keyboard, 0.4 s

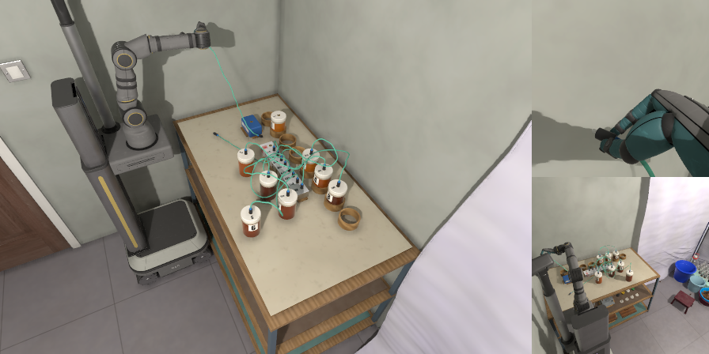R -319 681 1539, -43 69 59, 27 -52 81, 4, tips 16 26 105, 13 47 106, 5 38 53. Base. Camera 1187, 0 73 68, 100 0 0

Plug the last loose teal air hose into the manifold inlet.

> a14 r47 w3 i3 q4 l2 x4 thumb 0 -1 0
